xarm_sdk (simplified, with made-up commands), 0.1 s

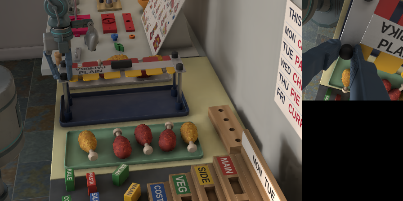R 333 -131 174, 0 0 -100, 99 -17 0, 22. Camera 77 -1534 912, 31 80 -52, 93 -38 -2
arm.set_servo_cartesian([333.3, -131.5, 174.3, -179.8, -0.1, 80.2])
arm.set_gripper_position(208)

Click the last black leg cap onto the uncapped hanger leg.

arm.set_servo_cartesian([333.6, -130.9, 176.2, -179.8, 0.0, 80.2])
arm.set_gripper_position(350)
